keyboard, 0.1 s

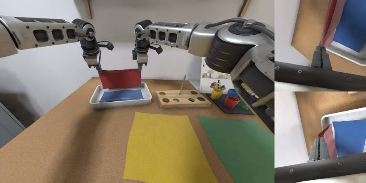R 14 168 535, -6 89 46, 11 46 -88, 2. L -211 169 505, -6 89 46, 12 47 -88, 2. Base. Head -7 31. Camera 325, 0 52 85, 100 0 0

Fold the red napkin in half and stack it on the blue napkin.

R> a1 f2 w6 i1 x2 L> f2 w6 i1 x2
